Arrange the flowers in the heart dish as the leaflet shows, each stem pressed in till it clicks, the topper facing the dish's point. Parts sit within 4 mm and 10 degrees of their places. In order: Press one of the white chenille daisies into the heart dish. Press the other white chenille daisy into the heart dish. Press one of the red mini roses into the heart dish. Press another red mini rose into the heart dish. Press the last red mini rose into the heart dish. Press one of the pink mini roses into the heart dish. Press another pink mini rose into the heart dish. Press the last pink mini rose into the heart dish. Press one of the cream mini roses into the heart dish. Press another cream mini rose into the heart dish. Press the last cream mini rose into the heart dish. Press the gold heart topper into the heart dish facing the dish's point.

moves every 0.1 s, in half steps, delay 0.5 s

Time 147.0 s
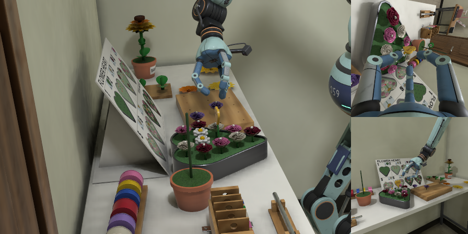C522 R514620600500564423451433444036t500474647i523513647m478513647e568514656

hold
hold
hold
hold
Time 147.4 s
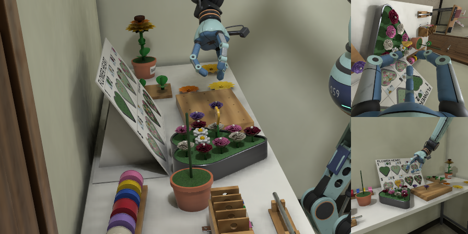C522 R514612607500564423451433444036t500474647i523513647m478513647e573508660

hold
hold
hold
hold
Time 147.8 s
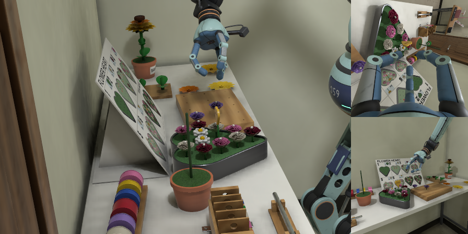C522 R514612607501564423451433444036t500474647i523513647m478513647e573508660

hold
hold
hold
hold
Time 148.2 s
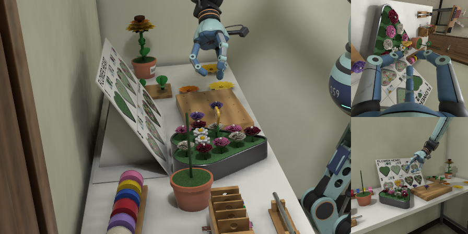C522 R514612606501564423451433444036t500474647i523513647m478513647e573508660

done
